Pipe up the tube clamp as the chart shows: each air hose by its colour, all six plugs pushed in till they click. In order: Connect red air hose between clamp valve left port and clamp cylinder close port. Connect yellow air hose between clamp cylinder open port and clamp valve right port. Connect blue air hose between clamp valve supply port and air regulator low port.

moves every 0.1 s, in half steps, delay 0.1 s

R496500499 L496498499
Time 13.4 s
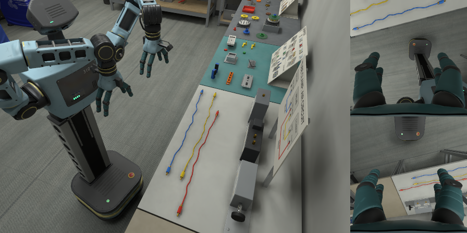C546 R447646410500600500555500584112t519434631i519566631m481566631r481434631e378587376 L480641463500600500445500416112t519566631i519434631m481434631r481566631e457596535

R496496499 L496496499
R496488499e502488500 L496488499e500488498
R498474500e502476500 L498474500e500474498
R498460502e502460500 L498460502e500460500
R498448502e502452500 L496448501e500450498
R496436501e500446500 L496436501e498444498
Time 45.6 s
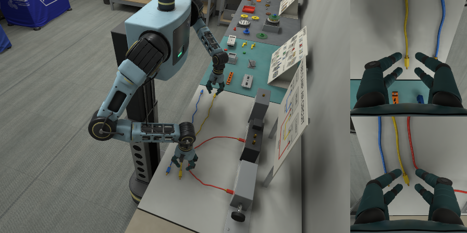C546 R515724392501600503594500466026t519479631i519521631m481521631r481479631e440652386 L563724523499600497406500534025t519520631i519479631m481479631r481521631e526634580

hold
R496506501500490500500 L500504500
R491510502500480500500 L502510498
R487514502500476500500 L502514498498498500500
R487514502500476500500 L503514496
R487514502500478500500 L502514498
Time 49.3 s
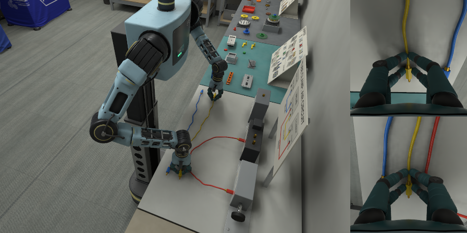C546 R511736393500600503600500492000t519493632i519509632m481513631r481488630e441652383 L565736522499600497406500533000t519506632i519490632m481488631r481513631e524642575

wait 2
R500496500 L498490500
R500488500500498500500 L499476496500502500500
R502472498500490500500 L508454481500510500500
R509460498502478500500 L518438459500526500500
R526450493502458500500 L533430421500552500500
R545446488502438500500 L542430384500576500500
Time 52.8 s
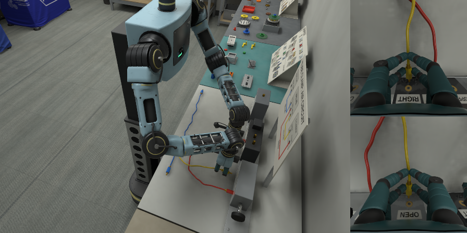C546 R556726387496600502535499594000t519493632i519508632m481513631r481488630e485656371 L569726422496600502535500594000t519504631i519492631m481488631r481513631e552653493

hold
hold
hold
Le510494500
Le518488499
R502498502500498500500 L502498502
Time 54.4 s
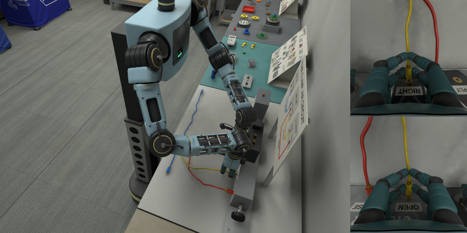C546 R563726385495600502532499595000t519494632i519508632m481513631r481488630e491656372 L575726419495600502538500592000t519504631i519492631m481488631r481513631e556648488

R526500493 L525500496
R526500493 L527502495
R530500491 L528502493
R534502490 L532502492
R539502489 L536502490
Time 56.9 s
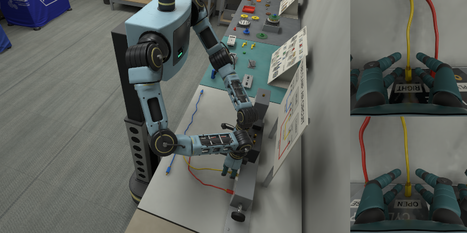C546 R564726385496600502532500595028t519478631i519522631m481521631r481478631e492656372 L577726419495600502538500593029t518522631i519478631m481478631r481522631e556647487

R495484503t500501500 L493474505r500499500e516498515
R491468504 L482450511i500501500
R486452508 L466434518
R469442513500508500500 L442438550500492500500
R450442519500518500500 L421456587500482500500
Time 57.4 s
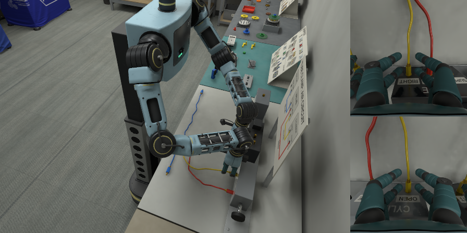C546 R563720385496600502532500595026t519479631i519521631m481521631r481479631e491655371 L574718420495600502538500593026t518521631i519479631m481479631r481521631e559648492

R428458526500538500500e434504494 L420480626500460500500
R411476531500556502500 L430496652502442500500
R403492529500568502500 L445506667502428500500
R400502526500574502500 L457510671502424500500
R400508522500574502500 L462512672502422500500
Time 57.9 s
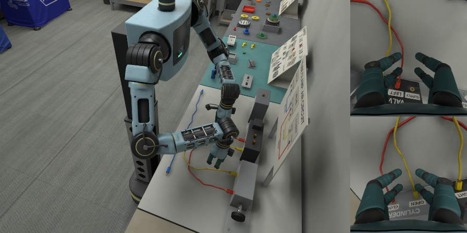C546 R548714390497600503561500579026t519479631i519521631m481521631r481479631e477656369 L560714447496600499505501600026t518521631i519479631m481479631r481521631e557657520

R399512518500574502500 L466512673502422500500
R399514518500574502500 L466514673502422500500
R399514518500574500500 L466514673502422500500
R399516518498574500500e399478532 L466516673502422500500
R399516518498574500500e399472539 L466518673504422501500
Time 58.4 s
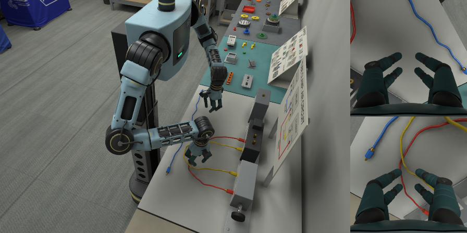C546 R527716394499600504593500537026t519479631i519521631m481521631r481479631e456653372 L553717482497600497451501587026t518521631i519479631m481479631r481521631e546653555

R399520516498574502500e402468547 L467520671502422498500
R401522517498572502500 L469520667502424498500
R410524514500568502500 L472520651502430498500
R423524512500560500500 L476520634502438500500
R437522509498546500500 L478518608502454500500
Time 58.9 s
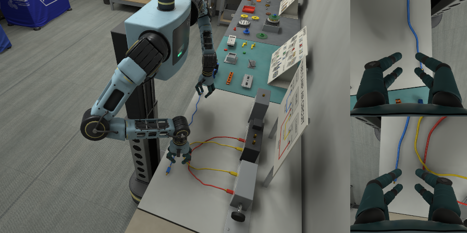C546 R507720397501600504599500486026t519479631i519521631m481521631r481479631e436646381 L546721516499600497413501549026t518521631i519479631m481479631r481521631e539628580

R450518507498530502500 L482514586500468500500
R464514506498516502500 L489510561
R477508504 L492506541500492500500
R487504502500502500500 L496504522
hold
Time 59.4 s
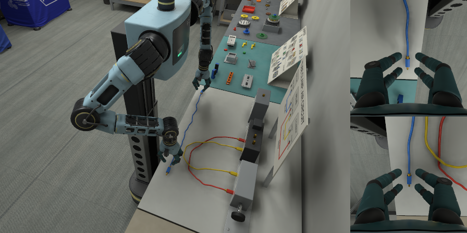C546 R499724399501600503595500468026t519479631i519521631m481521631r481479631e428641387 L544724531500600497405501532026t518521631i519479631m481479631r481521631e542613584

hold
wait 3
R501502496 L500500498
L501500496
hold
hold
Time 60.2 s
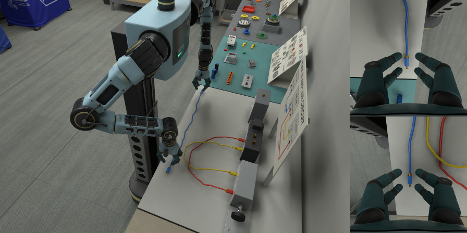C546 R498724398501600503595500468026t519479631i519521631m481521631r481479631e427641387 L544724532500600497405501532026t518521631i519479631m481479631r481521631e542612584

hold
R501514496 L501514496
R503530494500502500500 L503528494
R503546494 L505544493502500502500
R503550494 L505550493
R503548496 L503548494
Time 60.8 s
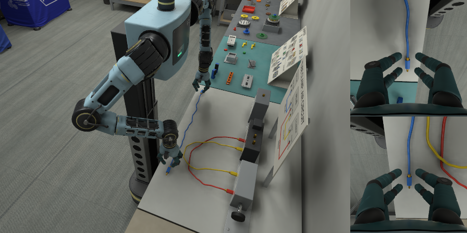C546 R499728398501600503595500468026t519479631i519521631m481521631r481479631e429643388 L544728531499600497405500532026t518521631i519479631m481479631r481521631e540617584

R502542498 L501540496
R500530500 L500528500
R498520500 L500520500
hold
hold
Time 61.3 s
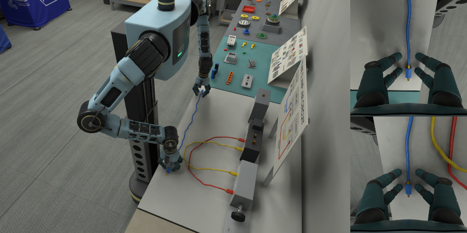C546 R499736397501600503595500467026t519479631i519521631m481521631r481479631e431646389 L544736530498600498405499532026t518521631i519479631m481479631r481521631e537624582

hold
Rt500506500i500495500m500495500r500505500 Lt500496500i500504500m500504500r500495500
hold
Rt500506500i500495500 Lt500496500m500504500
Rt500506500i500495500m500495500r500505500 Lt500496500i500504500m500504500r500495500
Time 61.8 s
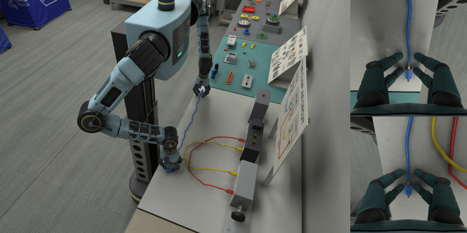C546 R499736397501600503595500467018t519484631i519518631m481518631r481482631e431646389 L545736530499600498405500532020t518517631i519482631m481481631r481517631e537625582

R500502500t500506500i500495500m500495500r500505500 Lt500496500i500504500m500504500r500495500
Rt500506500i500495500m500495500 Lt500496500i500504500m500504500r500495500
Rt500506500i500495500m500495500r500499500 Lt500496500i500504500m500505500r500495500
Rt500506500i500495500m500499500r500499500 Lt500496500i500504500m500499500r500500499
Rt500506500i500495500 Lt500496501i500504501m500499500r500501500
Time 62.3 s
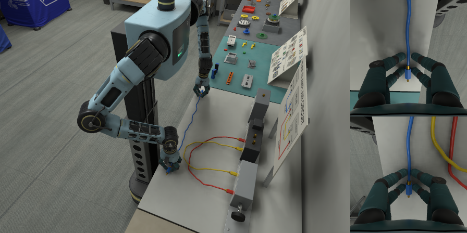C546 R499736397501600503595500467004t519491632i519512631m481515632r481485631e431646389 L544736530499600498405500532009t518512631i519487631m481484631r481514632e537625582

Rt500507499i500494500 Lt500496500i500504500
Rt500506499i500493499 Lt500495500i500504500
Rt500510495i500487494m500489496r500510496 Lt500494500i500506500
Rt500521488i500471483m500472486r500527487
Rt500530479i500458469m500460473r500539474 Lt500493499i500507499
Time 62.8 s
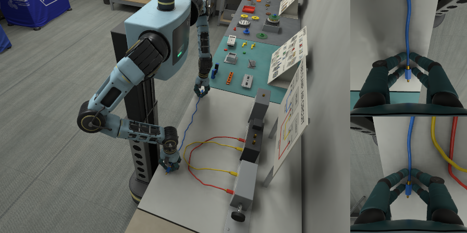C546 R499736397501600503595500467002t519493633i519511633m481514631r481486631e431646389 L544736530499600498405500532002t518508632i519489632m481483631r481514631e537625582

Rt500532477i500456465m500459469r500541470 Lt500491495i500512494m500511496r500489496
Lt500479488i500529483m500528487r500472486
Rr500539471 Lt500470479i500541468m500540474r500461473
Rm500459470 Lt500468478i500543465m500541471r500459470
hold
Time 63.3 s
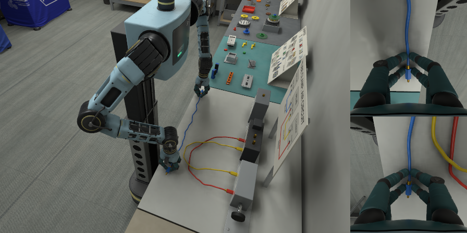C546 R499736397501600503595500467000t519494632i519510632m481513631r481488630e431646389 L544736530499600498405500532000t518507632i519491632m481487630r481512631e537625582

hold
R500492498 L500494498
R504478499500498500500 L502484498500502500500
R520458502500490500500 L507466495500512500500
R544442506500476500500 L518450489500526500500
R585436513500450500500 L543444473498552500500
R620438522500426500500 L569444458498576502500
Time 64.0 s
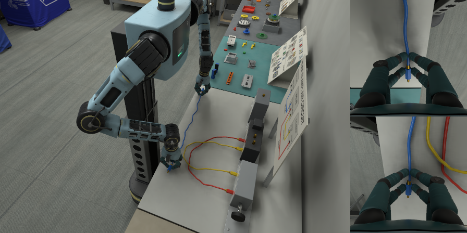C546 R502731398501600503596500472000t519494632i519510632m481513631r481488630e432646387 L545732530499600498407500537000t518507632i519491632m481487630r481511631e539621583

R644444534502408500500 L587450447500594502500
R651452550502402500500 L594456440500602502500
R648462570502400500500 L593462434500604502500
R638468588502398500500 L590464429498604502500
R629474605502398500500 L583468422498604502500
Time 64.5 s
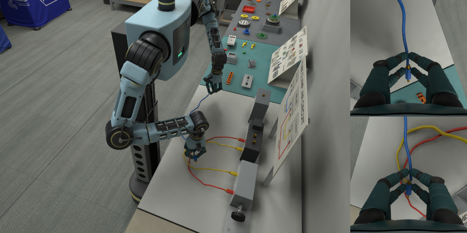C546 R529720406498600503595501532000t519494632i519510632m481513631r481488630e458659380 L562722520496600499447499585000t519507632i519491632m481487630r481512631e544624580

R622478614502400500500 L577470414498604500500
R616484621502408500500 L568476405498596500500
R613488624502418498500 L563482400500586500500e553562420
R611492626502438498500 L559490397500566500500i500542466
R608500623502458498500 L557502399500546500500
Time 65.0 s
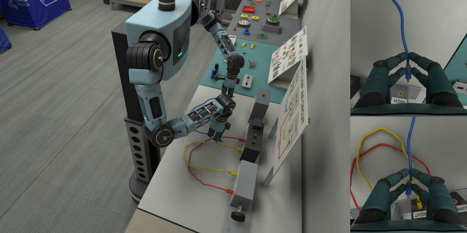C546 R555716429495600501552502585000t519494632i519510632m481513631r481488630e492664389 L578716502495600501515500599000t519506632i519491632m481487630r481512631e552637568

R598514607502478498500 L550522418
R586528587 L541540440498510498500
R564544552i500458466 L531548465
R543552522 L524546480
R526544501 L518532489
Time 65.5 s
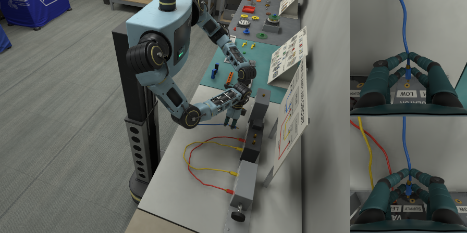C546 R575720450494600500534502594000t519494632i519510632m481513631r481488630e514659408 L589721486495600502535500594000t519506632i519491632m481487630r481512631e559647552

R518530491 L514520492
L507508493
R505506497
R500502500
hold
